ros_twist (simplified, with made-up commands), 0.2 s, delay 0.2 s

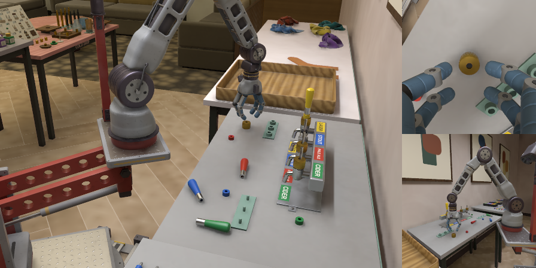R 778 70 65, 0 0 -100, 99 11 0, 39, tips 19 -27 146, 18 28 146, -18 27 147, -18 -27 146. Base. Camera 129 -1254 700, 29 85 -45, 95 -31 2

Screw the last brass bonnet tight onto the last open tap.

twist: {linear: {x: 0.002, y: 0.001, z: -0.001}, angular: {x: 0.00, y: 0.00, z: 0.00}}
gripper: {position: 0.039}
thumb: {thumb_x: 0.000, thumb_y: 0.000, thumb_z: 0.000}
index: {index_x: 0.000, index_y: 0.000, index_z: 0.000}
middle: {middle_x: 0.000, middle_y: 0.000, middle_z: 0.000}
ring: {ring_x: 0.000, ring_y: 0.000, ring_z: 0.000}
cmd_vel: {linear: {x: 0.000, y: 0.000}, angular: {z: 0.00}}
